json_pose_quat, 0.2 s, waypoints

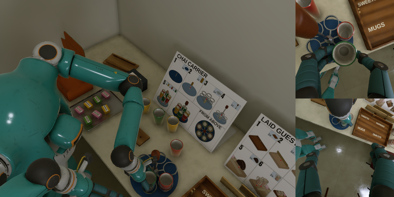R 306 -206 1109, 33 26 -91, 90 -38 22, 126, tips 0 -75 146, 12 74 147, -12 74 147. L 441 -48 873, 36 13 -92, 37 -93 1, 48, tips 0 33 145, 12 -33 147, -12 -32 146. Base. Camera 476 -507 1894, -6 64 -76, 99 11 1
{"right": {"position": [0.306, -0.206, 1.109], "rotation": [0.011, -0.804, -0.555, -0.215], "gripper": 0.126, "thumb": [0.000, -0.075, 0.146], "index": [0.012, 0.074, 0.147], "middle": [-0.012, 0.074, 0.147]}, "left": {"position": [0.441, -0.048, 0.873], "rotation": [0.032, -0.962, -0.186, -0.196], "gripper": 0.048, "thumb": [0.000, 0.033, 0.145], "index": [0.012, -0.033, 0.147], "middle": [-0.012, -0.032, 0.146]}, "base": [0.000, 0.000, 0.000]}

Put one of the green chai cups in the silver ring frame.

{"left": {"position": [0.440, -0.048, 0.872], "rotation": [0.032, -0.963, -0.185, -0.194], "gripper": 0.033, "thumb": [0.000, 0.021, 0.142], "index": [0.012, -0.023, 0.145], "middle": [-0.012, -0.023, 0.144]}}
